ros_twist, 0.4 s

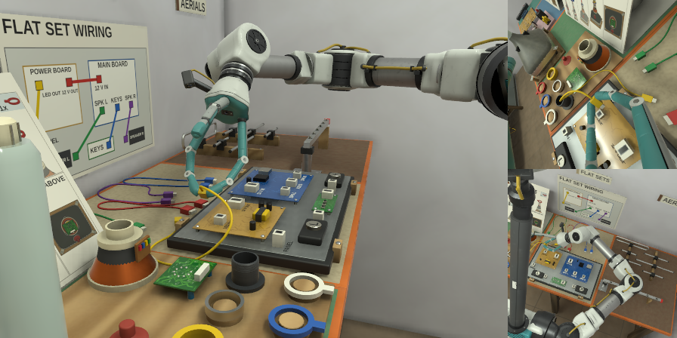R 591 131 832, -3 70 -71, 24 -68 -69, 91, tips 0 -134 180, 11 5 202, -10 3 201. Base. Camera 321 669 1042, 32 -90 -29, -94 -33 1

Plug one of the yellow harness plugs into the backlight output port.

twist: {linear: {x: -0.039, y: 0.000, z: -0.018}, angular: {x: 0.48, y: 0.32, z: -0.25}}
gripper: {position: 0.076}
thumb: {thumb_x: 0.000, thumb_y: 0.000, thumb_z: 0.000}
index: {index_x: 0.000, index_y: 0.000, index_z: 0.000}
middle: {middle_x: 0.000, middle_y: 0.000, middle_z: 0.000}
cmd_vel: {linear: {x: 0.000, y: 0.000}, angular: {z: 0.000}}
